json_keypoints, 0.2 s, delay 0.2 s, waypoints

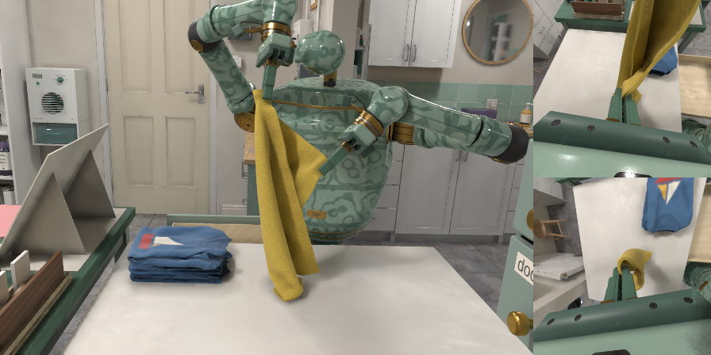R 492 -64 1253, 36 0 -93, -79 -53 -31, 3. L 479 74 1096, 38 -61 -70, -92 -34 -20, 3. Base. Camera 1472 258 1346, -92 -29 -26, -31 95 3
{"right": {"points": [448.9, -63.6, 1364.9, 501.4, -57.8, 1256.6, 483.2, -70.0, 1249.6]}, "left": {"points": [434.3, 147.0, 1180.3, 468.9, 70.3, 1094.0, 490.1, 78.1, 1098.7]}, "base": [0.0, 0.0, 0.000]}

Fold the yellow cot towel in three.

{"right": {"points": [451.2, -57.1, 1375.9, 502.7, -52.1, 1267.1, 486.9, -62.7, 1261.0]}, "left": {"points": [439.2, 174.2, 1217.6, 475.4, 98.8, 1130.9, 493.8, 105.5, 1135.1]}}
